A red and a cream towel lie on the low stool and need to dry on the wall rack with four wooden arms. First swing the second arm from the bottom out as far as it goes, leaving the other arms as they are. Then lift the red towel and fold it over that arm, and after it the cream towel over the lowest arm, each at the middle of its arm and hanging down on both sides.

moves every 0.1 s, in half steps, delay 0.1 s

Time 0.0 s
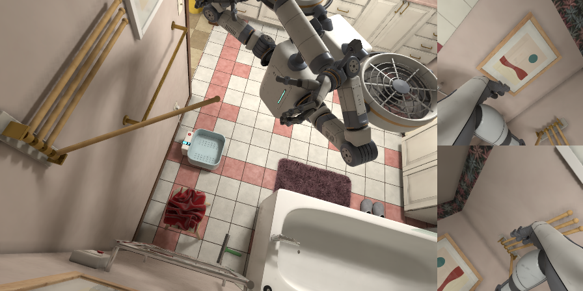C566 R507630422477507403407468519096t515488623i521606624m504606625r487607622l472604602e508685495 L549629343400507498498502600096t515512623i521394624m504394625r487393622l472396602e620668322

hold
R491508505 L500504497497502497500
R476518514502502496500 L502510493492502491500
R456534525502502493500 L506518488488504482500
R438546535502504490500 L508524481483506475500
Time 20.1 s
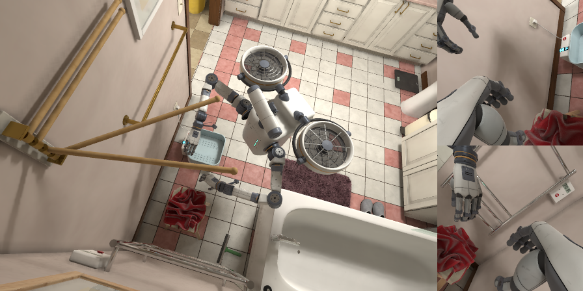C566 R485859396473589463488459410056t515511625i521582625m504582625r488583622l473585609e512820503 L509886348460591487551511415056t515489624i521418626m504418625r488417622l473415609e599824313

R500546500e500544500 L500546500e500544500
R500542500e500544500 L500542500e500544500
R500542500e500542500 L500540500e500542500
R500542500e500542500 L500540500e500542500
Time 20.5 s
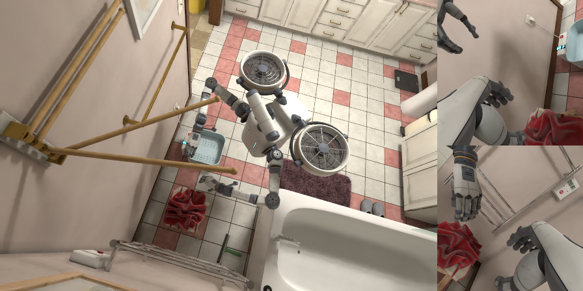C566 R485869396473589463488459410056t515511625i521582625m504582625r488583622l473585609e512830503 L509896348460591487551511415056t515489624i521418626m504418625r488417622l473415609e599834313

R500542500e500542500 L500542500e500542500
R500542500e500542500 L500544500e500542500
R500542500e500542500 L500544500e500542500
R500542500e500542500 L500542500e500544500
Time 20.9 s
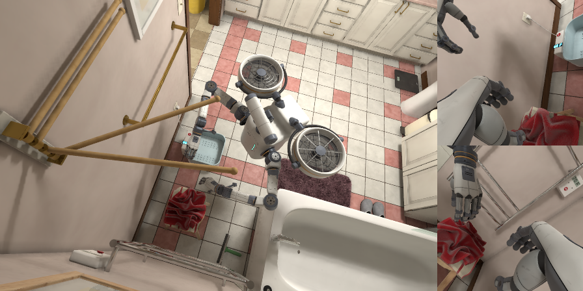C566 R485878396473589463488459410056t515511625i521582625m504582625r488583622l473585609e512839503 L509905348460591487551511415056t515489624i521418626m504418625r488417622l473415609e599843313

R500540500e500542500 L500540500e500542500
R500542500e500542500 L500542500e500542500
R500544500e500542500 L500542500e500542500
R500542500e500542500 L500542500e500542500
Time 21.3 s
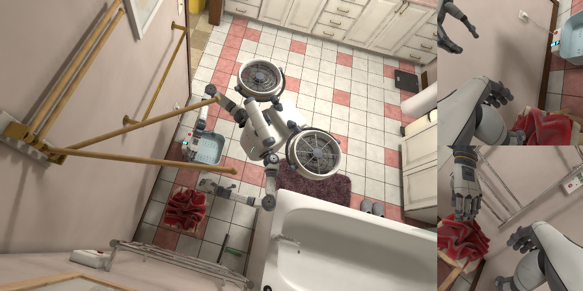C566 R485887396473589463488459410056t515511625i521582625m504582625r488583622l473585609e512848503 L509914348460591487551511415056t515489624i521418626m504418625r488417622l473415609e599852313

R500540500e500542500 L500540500e500540500
R500540500e500540500 L500540500e500540500
R500540500e500540500 L500540500e500540500
R500534500e500538500 L500534500e503536500
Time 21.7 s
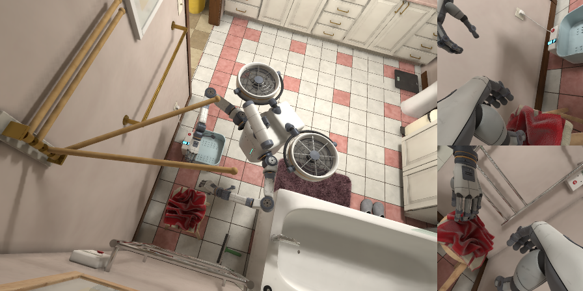C566 R485896396473589463488459410056t515511625i521582625m504582625r488583622l473585609e512857503 L509923348460591487551511415056t515489624i521418626m504418625r488417622l473415609e599861313

R500526500e501534502 L500526500e503532500
R500514500e500522500 L500516500e503522500
R500506500 L500506500
hold
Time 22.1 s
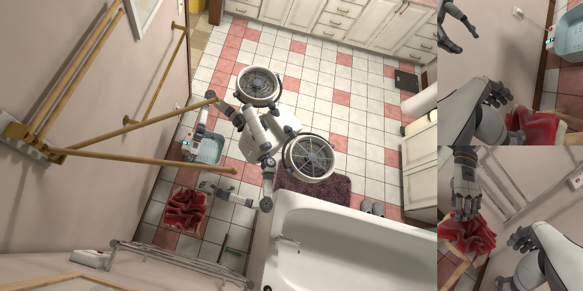C566 R485900396473589463488458410056t515511625i521582625m504582625r488583622l473585609e512864503 L509928348460591488551511415056t515489624i521418626m504418625r488417622l473415609e599868313

hold
hold
hold
L487514497500502500500t500496500i500501500m500501500r500504500l500504500
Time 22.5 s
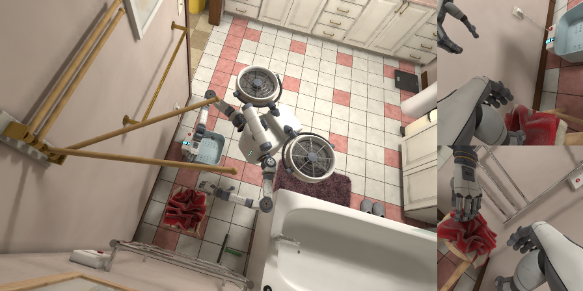C566 R485901396473589463488459410056t515511625i521582625m504582625r488583622l473585609e512864503 L509928348460591487551511415056t515489624i521418626m504418625r488417622l473415609e599868313

L475530494500504500500t501483498i500508499m500505499
L462546492497506500500t500493500i500503500m500502500
L456552490497506500500t501481496i500511498m500507499
L458554490t499507500i500499500m500500501
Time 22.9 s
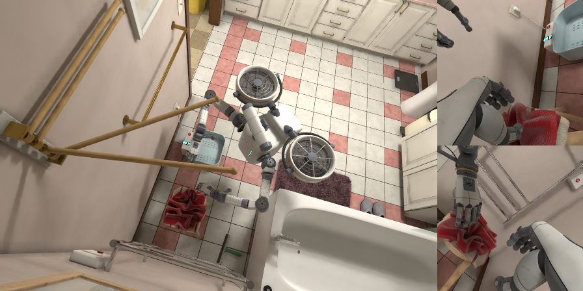C566 R485901396473589463488459410056t515511625i521582625m504582625r488583622l473585609e512864503 L503935347460591488548510413041t516478624i521423625m504421625r488421622l473419609e594872314

L470550491500502500500t499509501
L477544493
L481540492498500501500m500499500
L485532494e482518509
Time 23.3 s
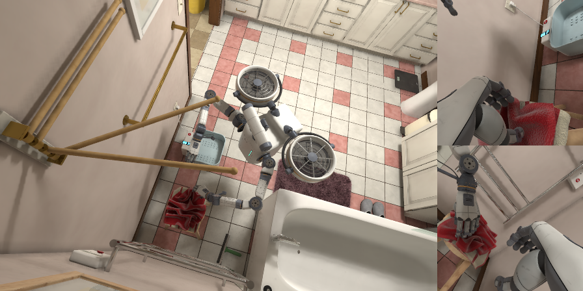C566 R485901396473589463488459410056t515511625i521582625m504582625r488583622l473585609e512864503 L496945345460591488547509412047t515484624i521422625m504422626r488421622l473419609e586880317

L490524498e485510507
L494512499
hold
hold
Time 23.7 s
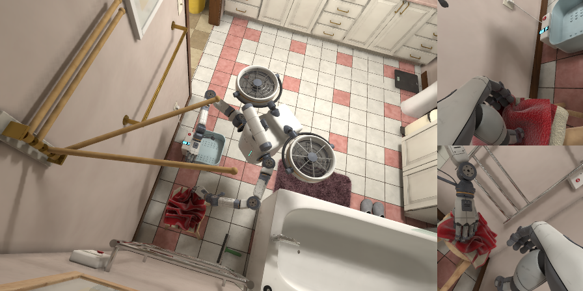C566 R485901396473589463488459410056t515511625i521582625m504582625r488583622l473585609e512864503 L494950344460591488547509412048t514485624i521422625m504421626r488421622l473419609e584883318

L500500500
hold
hold
hold
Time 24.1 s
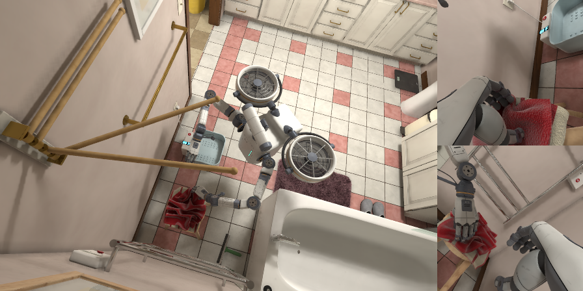C566 R485901396473589463488459410056t515511625i521582625m504582625r488583622l473585609e512864503 L494950344460591488547509412048t514485624i521422625m504421626r488421622l473419609e584883318

L501498502
hold
hold
hold
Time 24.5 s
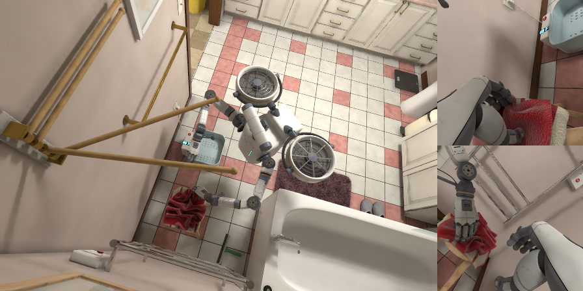C566 R485901396473589463488459410056t515511625i521582625m504582625r488583622l473585609e512864503 L495949344460591488547509412048t514485624i521422625m504421626r488421622l473419609e584883318

Lt501494500i500505500m500506500r500505500l500504500
hold
Li500505500m500506500r500505500l500504500
Lt500496500i500504500m500506500r500505500l500505500
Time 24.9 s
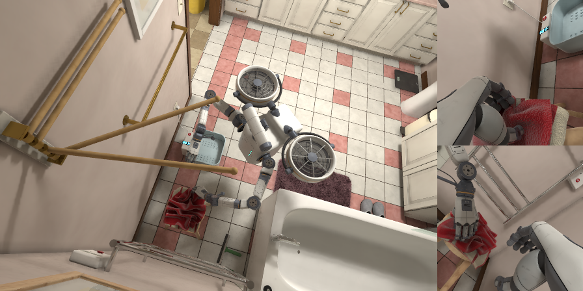C566 R485901396473589463488459410056t515511625i521582625m504582625r488583622l473585609e512864503 L495949344460591488547509412038t515480625i521427625m504427626r488425622l472423609e584883318

Lt500496500i500504500m500506500r500505500
Lt500496500i500504500m500506500r500505500l500505500
Lt500495500i500504500m500506500r500505500l500505500
Lt500495500i500504500m500506500r500505500l500505500
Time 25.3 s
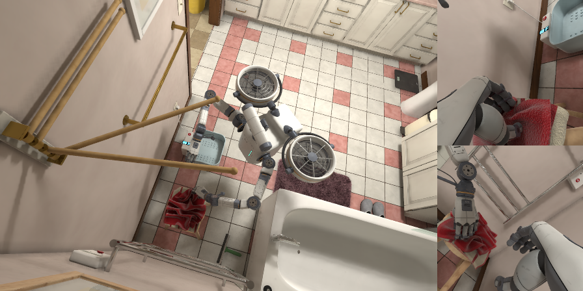C566 R485901396473589463488459410056t515511625i521582625m504582625r488583622l473585609e512864503 L494949344460591488547509412028t515476625i521432625m504434626r488431622l472429609e584883318

Lt500495500i500504500m500506500r500505500l500505500
Lt500495499i500504500m500506499r500505500l500505500
Lt500495499i500504500m500506499r500505500l500505500
Lt500496500i500504500m500506500r500505500l500506500
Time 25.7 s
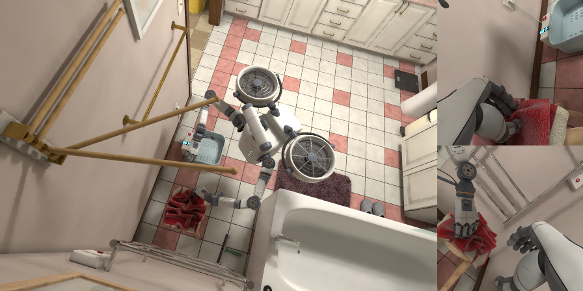C566 R485901396473589463488459410056t515511625i521582625m504582625r488583622l473585609e512864503 L494949344460591488547509412016t515469624i521437625m504441625r488438622l472435609e584883318

Li500505500r500505500l500506500
Lt499497500i500505500m500505500r500505500l500506500
Lt499495500i500505500m500506500r500505500l501506500
Lt500495500i500505500m500506500r500506500l501506500
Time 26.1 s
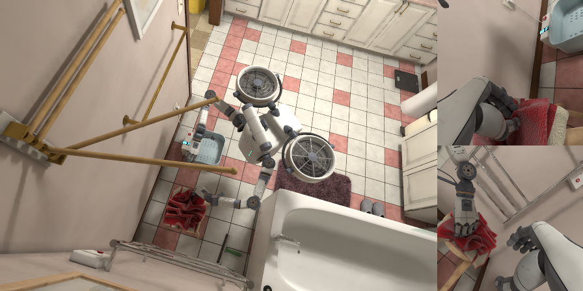C566 R485901396473589463488459410056t515511625i521582625m504582625r488583622l473585609e512864503 L494949344460591488547509412007t515467625i521442625m504447626r488444622l472443609e584883318

Lt500494500i500506500m500506499r500506500l500506500
Lt500492499i500506499r500506500l500506500
Lt500496499i500507499
Li500508498
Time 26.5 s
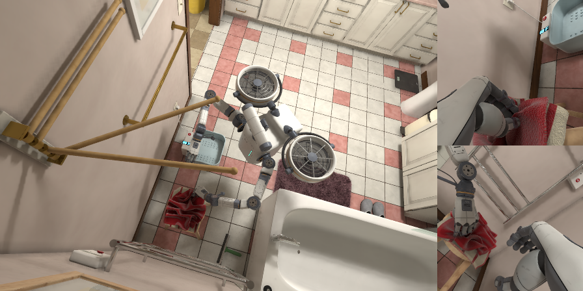C566 R485901396473589463488459410056t515511625i521582625m504582625r488583622l473585609e512864503 L494949344460591488547509412004t514466626i521445626m504449627r488450622l472449610e584883318

Lt501494498i500507498
Lt502477493i499509496m501507496
Lt504463485i498516493m501511494
Lt507454476i497522489m501514492
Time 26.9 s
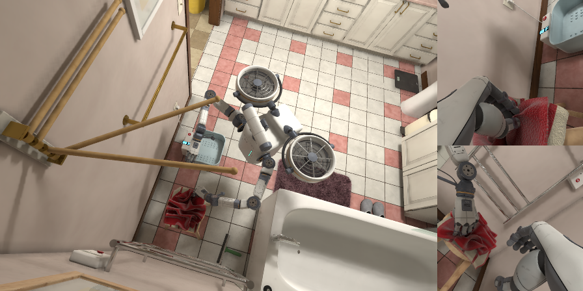C566 R485901396473589463488459410056t515511625i521582625m504582625r488583622l473585609e512864503 L494949344460591488547509412002t514466625i522448626m504449627r487452622l472451610e584883318

Lt507456476i499523488
hold
L497490497500498500500m500516491
L495472494501496502500
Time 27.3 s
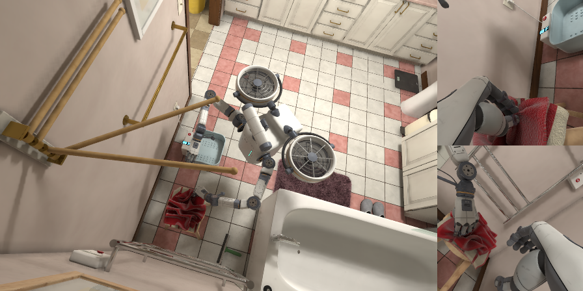C566 R485901396473589463488459410056t515511625i521582625m504582625r488583622l473585609e512864503 L494949344460591488547509412000t515462625i521446626m506448628r488452622l472451610e584883318

L492446486501492502500
L488424482504490502500
L485412479504488502500e509454492
L484406477503486503500e508450494
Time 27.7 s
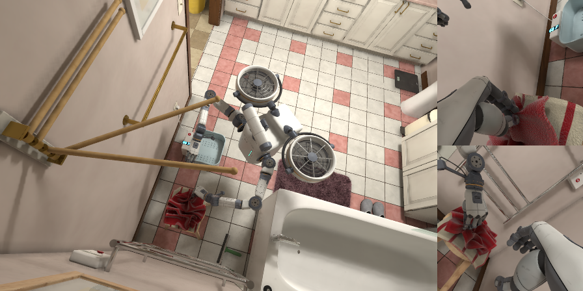C566 R485901396473589463488459410056t515511625i521582625m504582625r488583622l473585609e512864503 L492936341459590487552512416000t515462625i522446626m504448628r488452622l472451610e585878317

L487408477503486503500e507454497
L487408477504488505500e509456498
L490406478504486505500
L494406477504486505500t506458477i497525488m501517491
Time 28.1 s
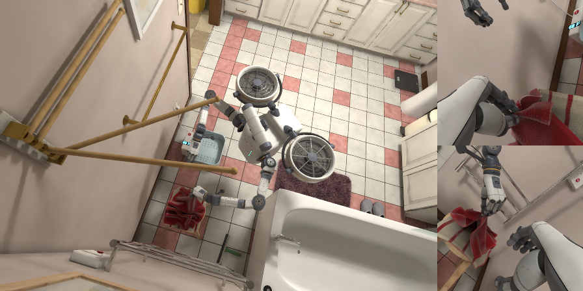C566 R485901396473589463488459410056t515511625i521582625m504582625r488583622l473585609e512864503 L489916336458589485560515421000t515462625i522446626m504448628r488452622l472451610e587867316

L498402478504486505500
L500400477502484506500
L502400478503484507500i497526487e518456503
L508400478503484507500e521458504
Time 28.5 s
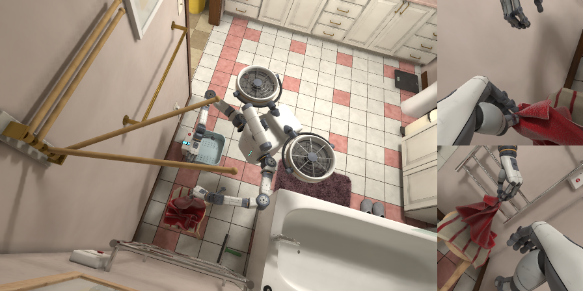C566 R485901396473589463488459410056t515511625i521582625m504582625r488583622l473585609e512864503 L489897332456588483567519428000t515461625i522446627m503448628r488452622l472451610e590859316

L510396477503484507500e522460505
L512394477503484507500e521462506
R496504495500504497500 L512396477502482509500e518462509
R489512486499508493500 L512398477502482509500e516464510
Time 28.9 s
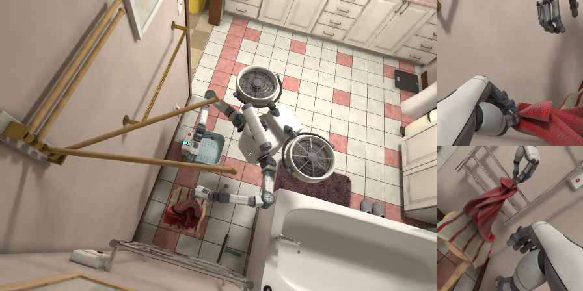C566 R485901396473589463488459410056t515511625i521582625m504582625r488583622l473585609e512864503 L491872326453586479574526439000t514461625i522446627m503448628r488452622l472451610e595850317

R480524475497514487500 L516400475503482507500e516466510
R471532464495522481500 L523408474503480507500e520470509
R466538458495526478500 L531416472503478510500e529474507
R465540454495526478500 L540420467503476510500e536476507
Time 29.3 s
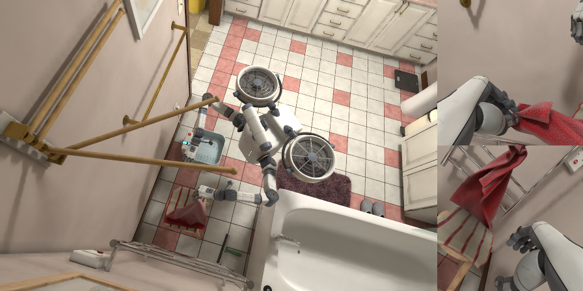C566 R480907390479591464472459413056t515511625i521582625m504582625r488583622l473585609e508865497 L495851320451583474581533451000t514461625i522446627m503448628r488452622l472451610e598843319

R466540455495526478500 L549428465502476509500
R465540456495528478500 L557436462502474509500
R465538456494528477500 L567444459502470509500
R465538456494526477500 L574450455502468509500t507459477
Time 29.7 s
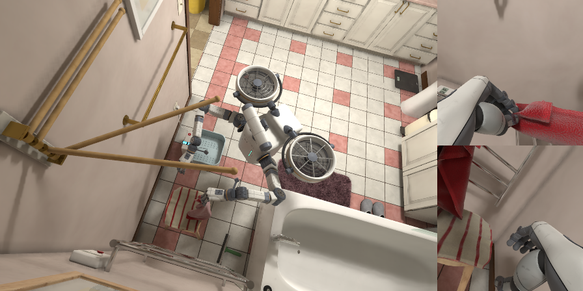C566 R474914381486593465452463421056t515511625i521582625m504582625r488583622l473585609e501870485 L505837314450580468585539465000t514460624i522446627m503448628r488452622l472451610e607839320

R465540456495526478500 L580452456502468509500
R468540454495528478500 L583456453502468509500e555504504
R470540453495528478500 L583458453502466509500e547508504
R473542450495526478500 L583458453502466509500i497527487e532518498
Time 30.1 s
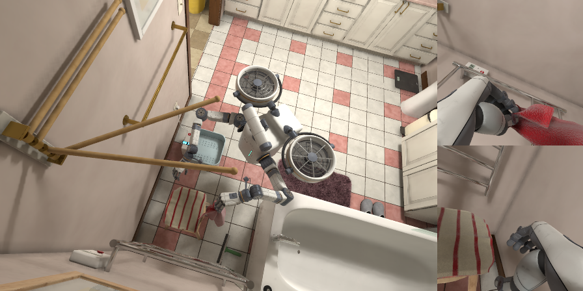C566 R466924370497593463428472436056t515511625i521582625m504582625r488583622l473585609e498876472 L524825302454577456588546489000t514460624i522446627m503448628r488452622l472451610e619840320

R476544448495526478500 L583458453502468509500e522520495
R480542444494526479500 L583458453502468509500e517516496
R483536450495524481500 L574462458502470509500e512510498
R487530462496520485500 L556472468502476506500e504506499
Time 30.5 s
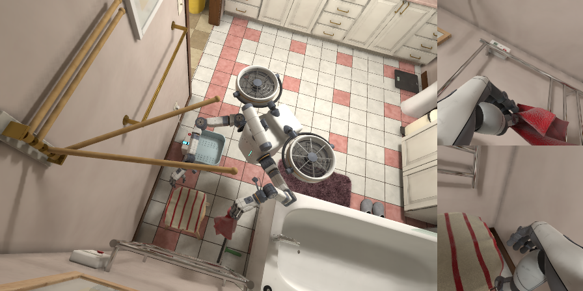C566 R462933358505591460414483452056t515511625i521582625m504582625r488583622l473585609e498882457 L543816292460575447584553511000t513460624i522446627m503448628r488452622l472451610e625844320

R492518478498512491500 L535480480500484503500e500502500
R497508490 L514492492
L503498500
hold
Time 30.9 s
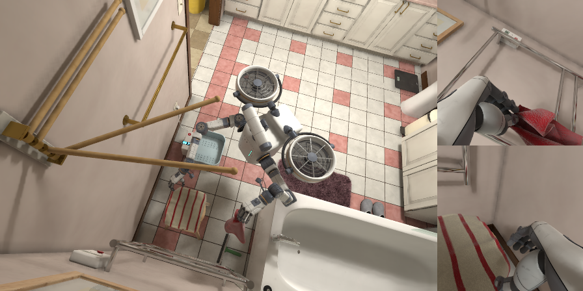C566 R460937354507591458410488459056t515511625i521582625m504582625r488583622l473585609e499884449 L550813288463574444581555520000t513460624i522446627m503448628r488452622l472451610e625844319

hold
hold
hold
hold
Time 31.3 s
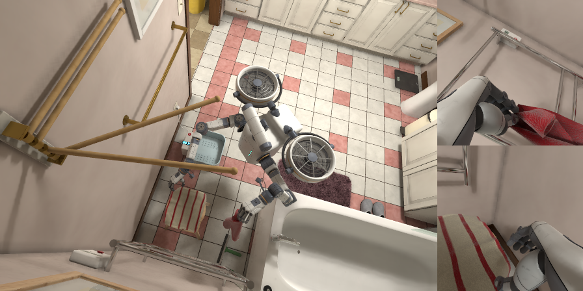C566 R460937354507591458410488459056t515511625i521582625m504582625r488583622l473585609e499885449 L550813288464574444581555519000t513460624i522446627m503448628r488452622l472451610e625844319

L498500501
hold
hold
hold
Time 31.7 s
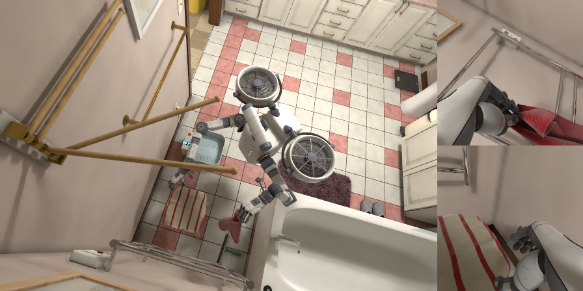C566 R460937354507591458410488459056t515511625i521582625m504582625r488583622l473585609e499885449 L549813288463574444581555519000t513460624i522446627m503448628r488452622l472451610e625844319

hold
hold
hold
hold
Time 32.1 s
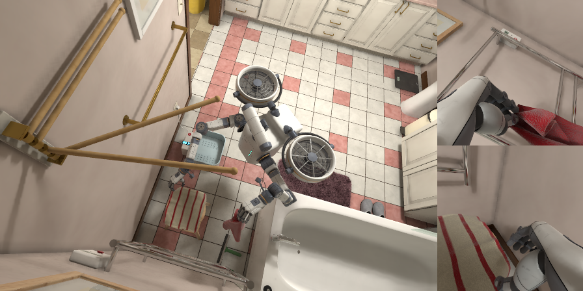C566 R460937354507591458410488459056t515511625i521582625m504582625r488583622l473585609e499885449 L549813288464574444581555519000t513460624i522446627m503448628r488452622l472451610e625844319

hold
hold
hold
hold
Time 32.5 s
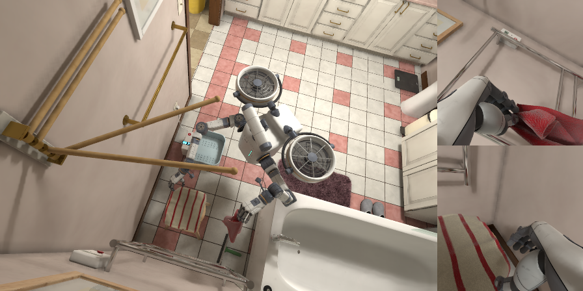C566 R460937354507591458410488459056t515511625i521582625m504582625r488583622l473585609e499885449 L549813288464574444581555519000t513460624i522446627m503448628r488452622l472451610e625844319

hold
hold
hold
hold
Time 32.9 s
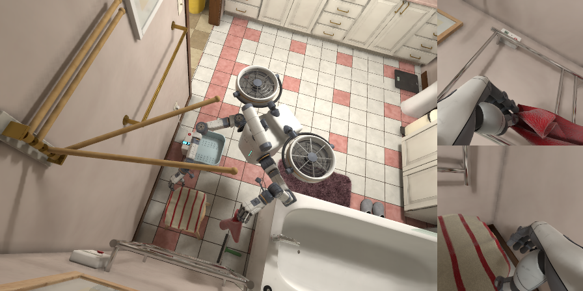C566 R460937354507591458410488459056t515511625i521582625m504582625r488583622l473585609e499885449 L549813288464574444581555519000t513460624i522446627m503448628r488452622l472451610e625844319

hold
hold
hold
hold
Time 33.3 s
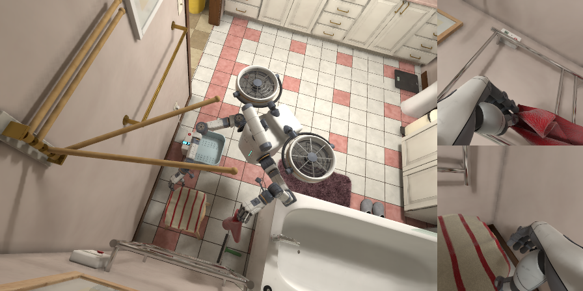C566 R460937354507591458410488459056t515511625i521582625m504582625r488583622l473585609e499885449 L549813288464574444581555519000t513460624i522446627m503448628r488452622l472451610e625844319

hold
hold
hold
hold
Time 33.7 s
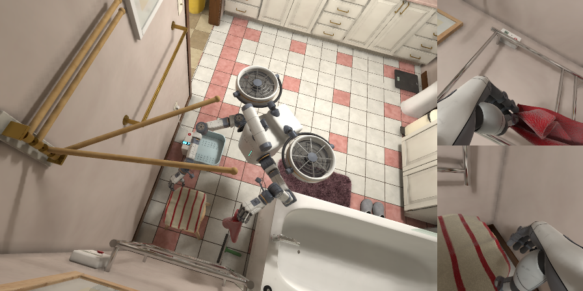C566 R460937354507591458410488459056t515511625i521582625m504582625r488583622l473585609e499885449 L549813288463574444581555519000t513460624i522446627m503448628r488452622l472451610e625844319

hold
hold
hold
hold
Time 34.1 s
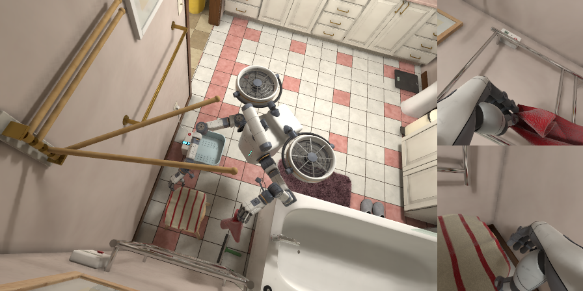C566 R460937354507591458410488459056t515511625i521582625m504582625r488583622l473585609e499885449 L549813288463574444581555519000t513460624i522446627m503448628r488452622l472451610e625844319

hold
hold
hold
hold
